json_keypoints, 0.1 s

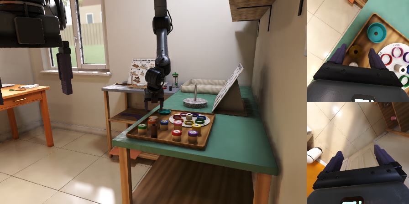R 442 -400 306, 0 0 -100, 0 100 0, 94. L 47 202 70, -40 30 -86, 60 80 0, 68. Base. Camera 834 -465 374, -74 62 -26, 65 76 -2
{"right": {"points": [442.4, -399.7, 426.5, 442.4, -456.7, 306.5, 442.4, -342.7, 306.4]}, "left": {"points": [95.4, 165.8, 173.4, 74.1, 237.5, 69.7, 20.8, 167.0, 69.5]}, "base": [0.0, 0.0, 0.000]}

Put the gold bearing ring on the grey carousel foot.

{"right": {"points": [442.3, -399.4, 426.7, 442.3, -456.4, 306.7, 442.3, -342.4, 306.7]}, "left": {"points": [89.9, 157.7, 167.8, 79.4, 231.8, 64.2, 16.3, 169.8, 64.0]}}
